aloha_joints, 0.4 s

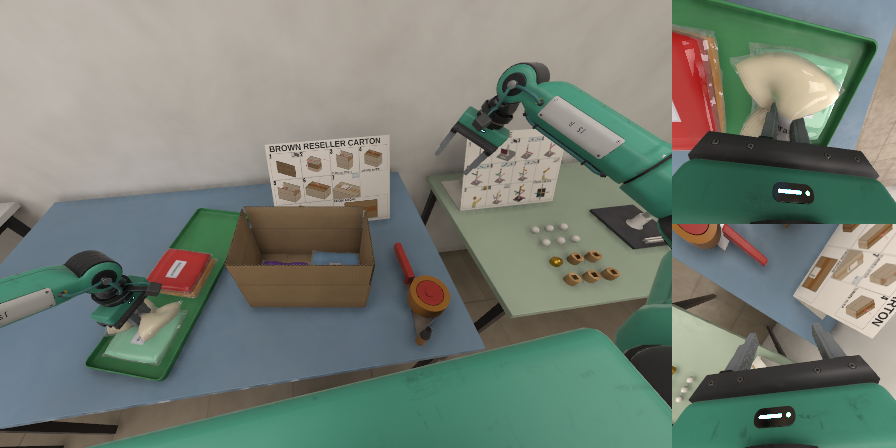R joints 74 67 -62 92 -87 88 70, 621 -438 314, 18 25 -95, 69 66 30, 80. L joints 78 70 -109 107 -101 69 -70, 459 425 49, -12 4 -99, -93 35 12, 15. Torso joints 670. Base. Head -11 49. Camera 132 -17 699, 64 -13 -75, -20 -98 0
[1.365, 1.215, -1.906, 1.863, -1.763, 1.202, -1.230, 0.14, 1.285, 1.165, -1.075, 1.605, -1.520, 1.536, 1.220, 0.73, 0.670, 0.000, 0.000, 0.000, -0.200, 0.849]

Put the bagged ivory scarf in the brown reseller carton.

[1.462, 1.289, -1.835, 1.959, -1.692, 1.370, -1.241, 0.07, 1.285, 1.166, -1.074, 1.606, -1.519, 1.536, 1.220, 0.73, 0.670, 0.000, 0.000, 0.000, -0.200, 0.849]
